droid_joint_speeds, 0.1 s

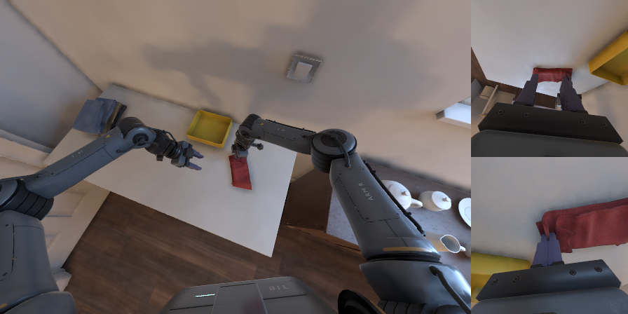R joints 71 10 -108 59 -55 1 46, 531 -44 27, -1 17 -98, -100 -7 0, 3. L joints 70 46 -88 97 -61 9 38, 460 138 165, -9 -49 -87, 98 -18 0, 45. Torso joints 549. Base. Head -5 69. Camera 216 -5 826, 36 -3 -93, -9 -100 0

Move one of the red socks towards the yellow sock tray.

[0.12, 0.20, -0.14, 0.52, 0.25, -0.31, 0.27, 0.99, 0.01, 0.01, 0.00, 0.00, -0.01, 0.01, -0.01, 0.52, -0.001, 0.000, 0.000, 0.00, 0.00, 0.00]
